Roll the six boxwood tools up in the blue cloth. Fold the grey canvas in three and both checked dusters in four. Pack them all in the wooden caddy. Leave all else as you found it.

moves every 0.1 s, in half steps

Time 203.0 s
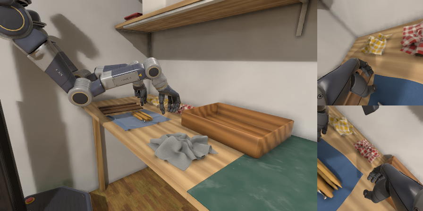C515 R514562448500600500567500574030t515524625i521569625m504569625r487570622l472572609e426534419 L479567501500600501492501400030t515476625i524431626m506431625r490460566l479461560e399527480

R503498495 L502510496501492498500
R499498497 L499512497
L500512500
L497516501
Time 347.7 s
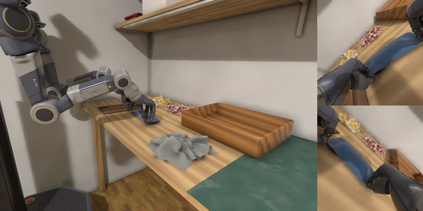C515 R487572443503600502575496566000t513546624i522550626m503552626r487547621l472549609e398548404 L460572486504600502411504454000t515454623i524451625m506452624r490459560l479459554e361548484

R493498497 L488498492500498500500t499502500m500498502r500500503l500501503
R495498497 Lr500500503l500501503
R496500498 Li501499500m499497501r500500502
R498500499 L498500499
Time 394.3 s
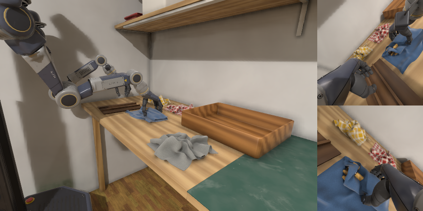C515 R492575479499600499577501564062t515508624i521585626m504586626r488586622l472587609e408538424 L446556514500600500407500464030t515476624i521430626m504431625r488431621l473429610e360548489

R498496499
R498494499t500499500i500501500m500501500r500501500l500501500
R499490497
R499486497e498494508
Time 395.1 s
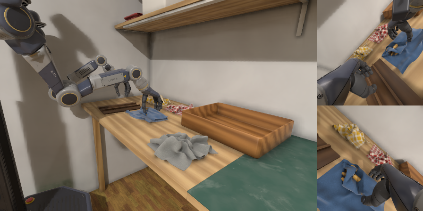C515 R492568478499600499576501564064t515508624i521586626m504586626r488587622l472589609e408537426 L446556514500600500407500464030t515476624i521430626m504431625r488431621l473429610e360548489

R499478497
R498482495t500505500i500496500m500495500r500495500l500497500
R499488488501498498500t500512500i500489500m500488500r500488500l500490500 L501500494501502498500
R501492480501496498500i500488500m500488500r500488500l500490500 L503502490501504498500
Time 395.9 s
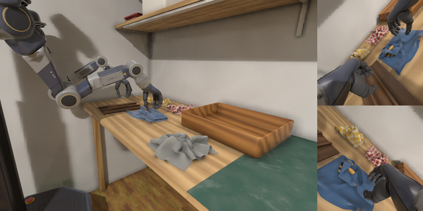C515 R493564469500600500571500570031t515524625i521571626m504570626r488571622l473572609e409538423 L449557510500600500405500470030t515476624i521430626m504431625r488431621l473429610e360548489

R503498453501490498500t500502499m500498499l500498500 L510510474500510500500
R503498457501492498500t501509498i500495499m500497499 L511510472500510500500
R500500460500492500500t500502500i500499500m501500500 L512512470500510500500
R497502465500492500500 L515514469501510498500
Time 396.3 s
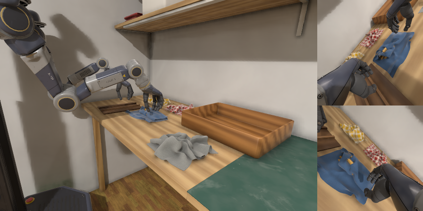C515 R494563460501600500567499574023t515528623i521566625m504566625r488568622l473570609e410540419 L451560505500600500403500476030t515476624i521430626m504431625r488431621l473429610e360548488

R494506466500494500500m500501500 L517516466501510498500
R492506465500496500500i500501500e494506490 L516516463501510498500
R493506468502496501500 L516516463501510498500
R493506472502496501500 L515516465500510500500
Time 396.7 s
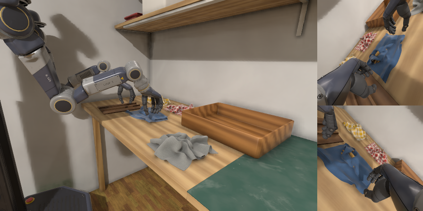C515 R493565452500600501563499578026t515527624i521567625m504567625r488568622l473570609e409542416 L455564496501600500401501485030t515476624i521430626m504431625r488431621l473429610e360548487

R493504477501496498500 L513512473498508499500
R495504482 L508508479499506497500
L503504488
hold
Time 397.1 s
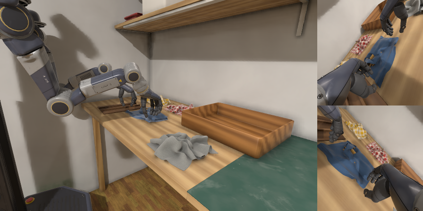C515 R492566449501600501562498579026t515527624i521567625m504567625r488568622l473570609e408543414 L458566492502600500401502490030t515476624i521430626m504431625r488431621l473429610e361548487

hold
hold
R498498499
L498500499500498500500
R496502500499500502500 L500504496501494503500
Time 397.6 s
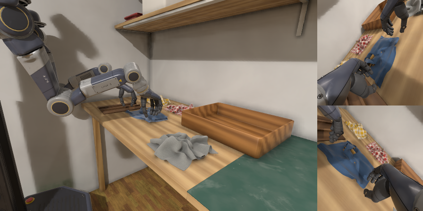C515 R492566449501600501562498579026t515527624i521567625m504567625r488568622l473570609e408543414 L458566492501600500401501488030t515476624i521430626m504431625r488431621l473429610e361548487

R495508502496500503500 L503508493500488504500
R495512502496500503500 L506510492498484504500
R494514499496502503500 L509514491500482504500
R494514499496502503500 L509514491500480504500
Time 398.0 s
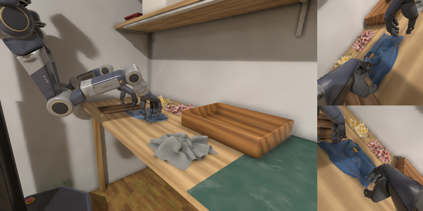C515 R491569449499600499562502578026t515527624i521567625m504567625r488568622l473570609e407543413 L459569490498600500402498478030t515476624i521430626m504431625r488431621l473429610e363548487

R493514501496500503500 L507514490498482504500
R493514501496500503500 L505514494498484504500
R494512499497502501500 L503512495498488504500
R496510498 L500510496499492502500
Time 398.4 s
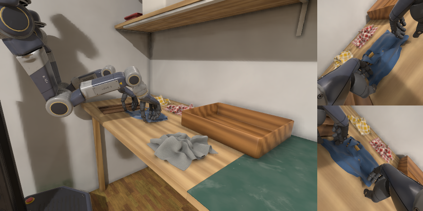C515 R490572449497600496563505578026t515527624i521567625m504567625r488568622l473570609e407544413 L461572489495600498406495466030t515476624i521430626m504431625r488431621l473429610e365547486

R496508498500502500500 L499508497500494500500
R496506498 L497508496
R496506498500502500500 L497508496500498500500
R498506499 L497506496500498500500
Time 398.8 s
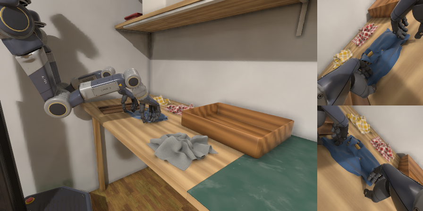C515 R490574449497600496564505577026t515527624i521567625m504567625r488568622l473570609e406544412 L461574488495600498407494463030t515476624i521430626m504431625r488431621l473429610e365547486

R498504499 L498504499
L498502499
hold
hold
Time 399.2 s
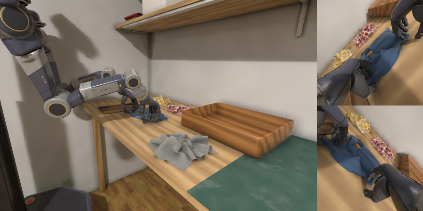C515 R490574449497600496564505577026t515527624i521567625m504567625r488568622l473570609e406544412 L461575488495600498407495463030t515476624i521430626m504431625r488431621l473429610e364547486

hold
Li500501499
R496500498 L496500498
hold
R495500497 L496500498
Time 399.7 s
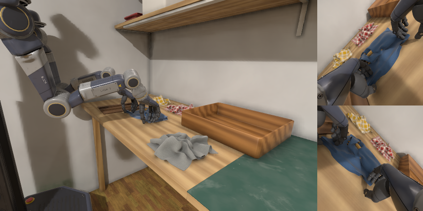C515 R489574449497600496564505577026t515527624i521567625m504567625r488568622l473570609e405545412 L460575488495600498407495463030t515476624i521431625m504431625r488431621l473429610e364547486

R493498497 L493500497
R490498493 L488500492
R486498489 L484500488
R480498486 L480500486
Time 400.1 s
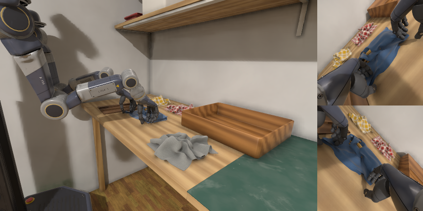C515 R487574447497600496564505577026t515527624i521567625m504567625r488568622l473570609e404545410 L458575486495600498407495463030t515476624i521431625m504431625r488431621l473429610e362548485

R476500481 L477500482
R474500481 L475500479
R474500481 L473500478
R475500479 L472500480
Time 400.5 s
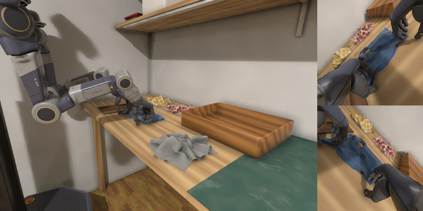C515 R482575443497600496564505577026t515527624i521568625m504567625r488568622l473570609e400548404 L452575482495600498407495463030t515476624i521431625m504431625r488431621l473429610e358549484

R474498481 L474500481
R477498484 L477500482
R482500487 L482500487
R487500489 L486500491
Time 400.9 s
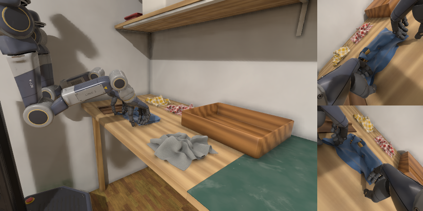C515 R477574439497600496564505577026t515527624i521568625m504567625r488568622l473570609e396549399 L448575478495600498407495463030t515476624i521431625m504431625r488431621l473429610e354550482

R492500494 L492500494
hold
hold
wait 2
R498490499500502500500 L497490501501498498500
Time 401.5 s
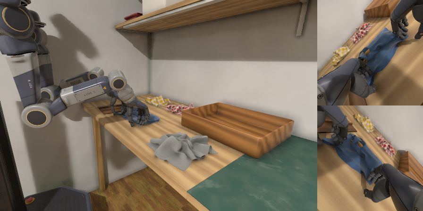C515 R477575439497600496564505577026t515527624i521568625m504567625r488568622l473570609e396549398 L448575478495600498407495463030t515476624i521431625m504431625r488431621l473429610e353550482

R500480500501502498500i500499500 L499480502
R499476502501502498500 L501472503501498498500
R499478502503502499500 L503470504502498496500
R505480504504504497500 L507474508502496496500
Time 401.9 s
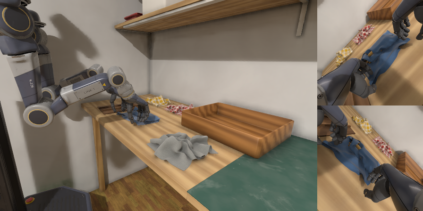C515 R477570439497600497565504576026t515527624i521567625m504567625r488568622l473570609e396549399 L448570478497600499408497461030t515476624i521431625m504431625r488431621l473429610e355550483

R510484507504506497500 L513478515502496496500
R514488511504506497500i500501500 L519480525502496496500
R518490513504506495500e507496523 L525480532502496496500
R520490514504506495500 L528482534502496496500
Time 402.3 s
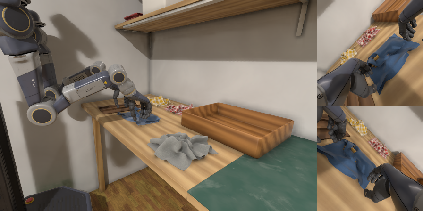C515 R481568441500600500569500573026t515527624i521567625m504567625r488568622l473570609e397548402 L453565483500600500409500458030t515476624i521431625m504431625r488431621l473429610e359549484

R520490514504506495500 L528484534502496496500
R517492511502506496500 L524488527
R512494508501504498500 L517490519501498498500
R506496505501502498500 L508494511
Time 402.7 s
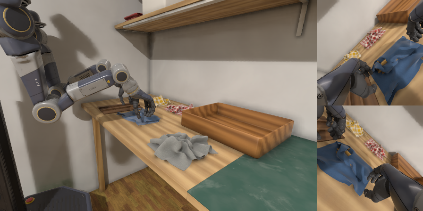C515 R485566444502600502571497570026t515527624i521568625m504567625r488568622l473570609e399547406 L458563490501600501410501456030t515476624i521431625m504431625r488431621l473429610e364547486

R502498501
L498498499
L498498499
Rt500501500i500499500r500499500l500499500 L500498500t500505500i500494500m500495500r500495500l500494500
R503502504500502500500m500499500 L511500505t500506500m500494500r500494500l500493500
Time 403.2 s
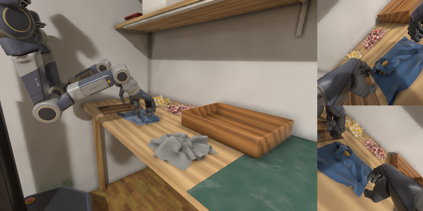C515 R485566444503600502572497570026t515527624i521568625m504567625r488568622l473570609e399547406 L459563490501600501410502456031t515476624i521430625m504430625r488430621l473428610e365547486

R505508507500504500500 L522504509500502500500
R508510511499506502500 L531506510500504500500
R509512513499506502500 L531506510501504498500r500499500
R508512511 L526506510
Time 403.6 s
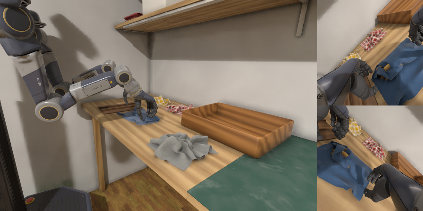C515 R487568447502600502574498567024t515527624i521567625m504566625r488567622l473569609e400547408 L465564492501600501409502458041t515481624i521425625m504425625r488425621l473422610e369546487

R504512506500504500500 L519508507500502500500
R502510501 L510510503
R500512500 L500514500
R498512499 L496518498
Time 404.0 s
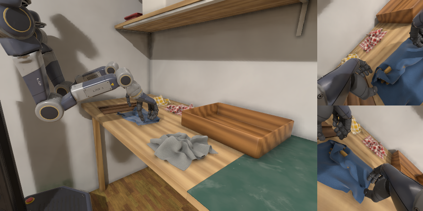C515 R488571448501600502576498566024t515527624i521567625m504566625r488567622l473569609e400547407 L468567493501600501409501459041t515482624i521425625m504425625r488424621l473422610e371545488

R498510499 L498518499
R498510499 L498518499
R498510499 L498518499
R498508499 L498516499
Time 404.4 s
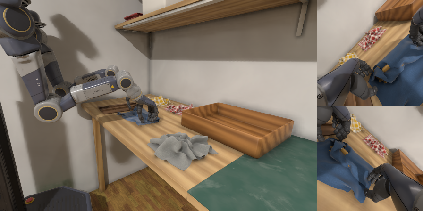C515 R488574448501600502576498566024t515527624i521567625m504566625r488567622l473569609e399547406 L468571493501600501409502459041t515482624i521425625m504425625r488424621l473422610e369546487

R498506499 L498512499
hold
hold
hold
Ri500499500
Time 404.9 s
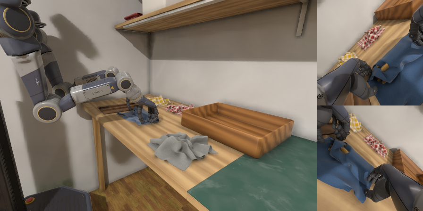C515 R488575448502600502576498566024t515527624i521567625m504566625r488567622l473569609e399547406 L468573493501600501409502459041t515482624i521425625m504425625r488424621l473422610e368546487

hold
hold
hold
hold
Rt500502500i500498500m500499500r500498500l500499500 Lt500499500m500502500r500501500
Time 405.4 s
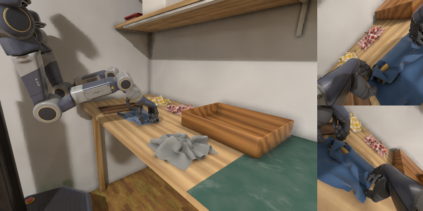C515 R488575448502600502576498566024t515527624i521566625m504566625r488567622l473569609e399547406 L468573493501600501409502459041t515482624i521425625m504425625r488424621l473422610e368546487

Rt500505500i500495500m500496500r500494500l500495500 Lt500495500i500503500m500505500r500505500l500503500
Ri500495500 Lm500505500
Rt500505500i500494500m500496500r500494500l500495500 Li500503500m500505500r500505500
Rt500505500i500494500m500496500r500494500l500495500 Lt500497500i500503500m500505500r500505500l500503500
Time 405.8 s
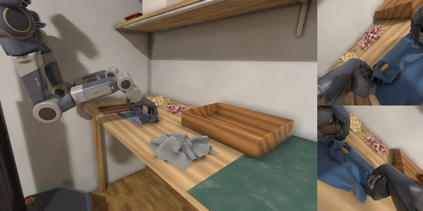C515 R488575448502600502576498566013t515533625i521560626m504562625r488560622l473564609e399547406 L468573493501600501409502459032t515477624i521428625m504431625r488430621l472425610e368546487

Ri500494500m500496500r500494500l500495500 Lt500497500i500503500m500505500r500505500l500503500
Rt500505500i500494500m500496500r500494500l500495500 Lt500497500i500503500m500505500r500505500l500504500
Rt500505499i500493499m500495500r500494500l500495500 Lt500497500i500503500m500505500r500505500l500504500
Rt500506500i500493499m500495500r500494500l500495500 Lt500497500i500503500m500505500r500505500l500504500
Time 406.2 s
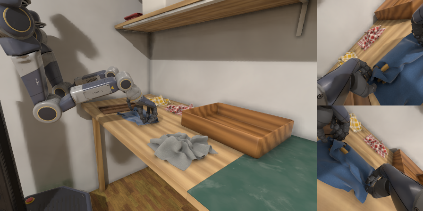C515 R488575448502600502576498566002t515538624i521553626m504556625r488553622l472557609e399547406 L468573493501600501409502459024t515474624i521432625m504437625r488436622l472430610e368546487

Rt500505500i500494499m500495500r500494499l500495500 Lt500496500i500503500m500505500r500505500l500505500
Rt500505500i500495499m500495500r500495499l500495500 Lt500496500i500503500m500505500r500505500l500505500
Rt500508499m500495500l500495500 Lt500496500i500503500m500505500r500505500l500506500
Ri499495498m500495500l500495500 Lt500496501i500503501m500505500r500505500l500506500
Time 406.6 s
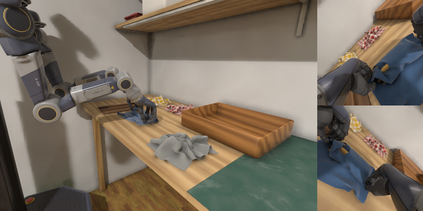C515 R488575448502600502576498566000t515540626i522551626m504550625r488547621l472551609e399547406 L468573493501600501409502459015t515469624i521435625m504443626r488442622l472436610e368546487

R500500500t500504499i499496499m500499500 Lt500496500i500503500m500505499r500505500l500506500
Rt501513495i499491497m500498499 Lt500495500i500504500m500505500r500505500l500506499
Rt503521491i498486494m501496497 Lt500494500i500506500m500505500r500505500l500506499
Rt503526488i498484493m501495497 Lm500505500r500505500l500506500
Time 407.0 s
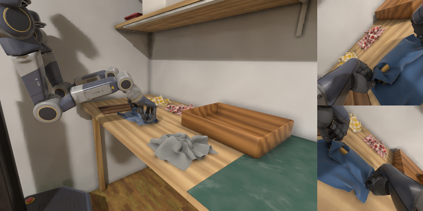C515 R488575448502600502576498566000t514545624i521548625m504550625r488547621l472549609e399547406 L468573493501600501409502459004t515463625i521440626m504449625r488448622l472444609e368546487

Rt503523490 L498500499t500495500i500505500m500505500r500505500l501505500
Lt500494500i500506500r500504500l501505500
Lt500494500i500506500l501505500
Lt500493500i500507500
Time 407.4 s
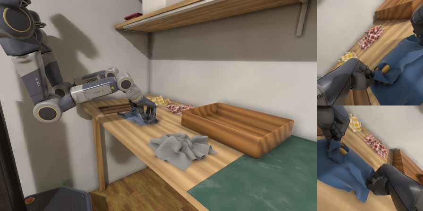C515 R488575448502600502576498566000t511545623i518549625m504552626r488547621l472549609e399547406 L468573493501600501409502459000t515459625i521445626m504452626r488453622l473450609e368546487

Lt500493499i500508498l500502500
Li500506498m500502499
Lt501485495i499510497m500504498
Lt502476491i498514495m501506497
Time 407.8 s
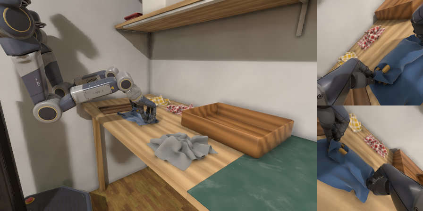C515 R488575448502600502576498566000t511545623i518549625m504552626r488547621l472549609e399547406 L468573493501600501409502459000t515458626i522446627m503453626r488453622l473451609e368546487

Lt503472488i497517493m501507496
Li497518493
hold
hold
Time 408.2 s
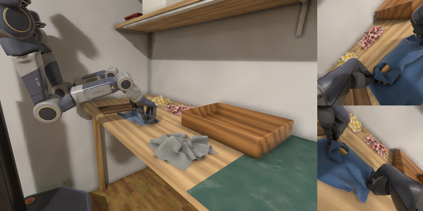C515 R488575448502600502576498566000t511545623i518549625m504552626r488547621l472549609e399547406 L468573493501600501409502459000t514455625i516444627m504456624r488453622l473451609e368546487

hold
hold
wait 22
R499500502
hold
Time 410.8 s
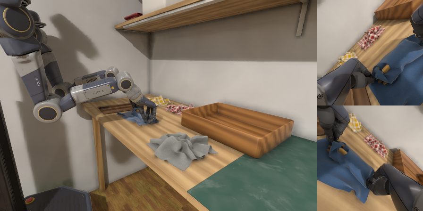C515 R488575448502600502576498565000t511545623i518549625m504552626r488547621l472549609e399547406 L468573493501600501409502459000t515454625i516444627m504456624r488453622l473451609e368546487

hold
L500500500
R500500500
hold
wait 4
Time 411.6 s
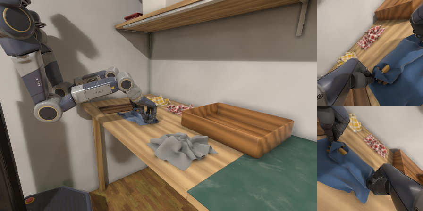C515 R488575448502600502576498566000t511545623i518549625m504552626r488547621l472549609e399547406 L468573493501600501409502459000t515454625i516444627m504456624r488453622l473451609e368546487

R500494500 L498494499
R502488501 L497490501
R504484502 L496486503
R504484502 L496484503
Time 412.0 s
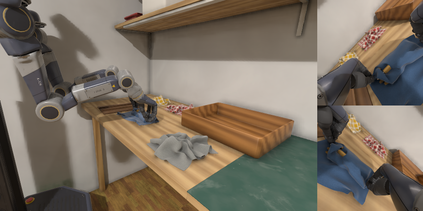C515 R489572448502600502576498566000t511545623i518549625m504552626r488547621l472549609e400547408 L468571494501600501409502459000t516453624i516445626m504456624r488453622l473451609e369546487

R502484501 L496486503
R500486500 L497488501t502477490
R500492500t505508497i503496498m500496498r500504500l500504500
Rt504503499i503499500m500498499 Lt499503500i505505499m500493502r500496500l500496500
